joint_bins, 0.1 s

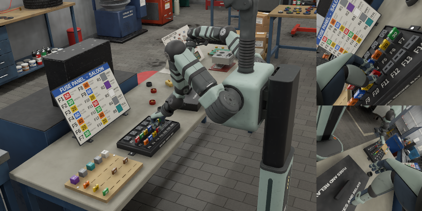R joints 124 40 11 45 4 -96 -125, 519 -427 196, 0 0 -100, -14 99 0, 81, tips 13 -10 103, 18 89 104, 3 90 105, -11 90 102. L joints 132 -11 34 123 41 25 31, 462 65 53, 8 5 -100, -100 -2 -8, 2, tips 12 -30 104, 20 -45 105, 5 -45 105, -8 -36 47. Torso joints 720. Base. Camera -356 1321 920, 48 -75 -44, -86 -51 -6

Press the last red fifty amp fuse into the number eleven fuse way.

127 128 128 128 128 128 128 255 128 128 128 128 128 128 128 128 128 128 128 128 123 130 129 126 131 131 127 0 130 118 119 127 133 125 127 133 123 128 128 128 129 128 128 128
